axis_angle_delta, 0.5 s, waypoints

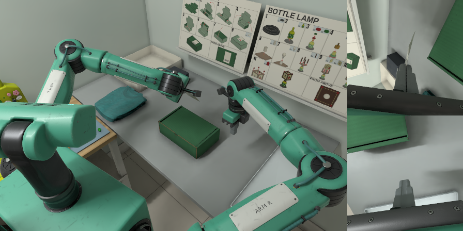R 639 -162 137, 1 1 -100, 98 -20 1, 0. L 693 104 199, 72 21 -66, -69 13 -71, 0. Base. Camera -18 -377 837, 58 45 -67, 57 -82 -5

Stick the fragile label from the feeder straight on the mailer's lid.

right position: 0.0 0.0 0.0
left position: -7.9 -8.4 -3.7; rotation: -0.30 0.95 0.10 0.2; gripper: 0.0
base: 0.0 0.0 0.0
